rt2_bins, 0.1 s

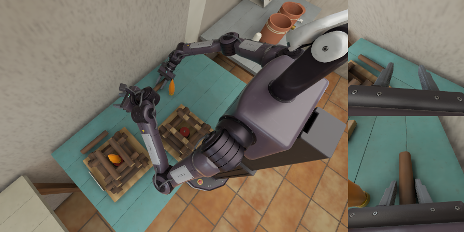R 589 -23 19, -3 77 -64, 100 4 0, 38. L 549 284 270, 72 33 -60, 42 -91 0, 52. Base. Camera 135 407 964, 23 -32 -92, -74 -67 5

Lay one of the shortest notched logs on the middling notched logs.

0 128 128 128 128 128 128 255 128 128 128 128 128 128 134 128 128 128
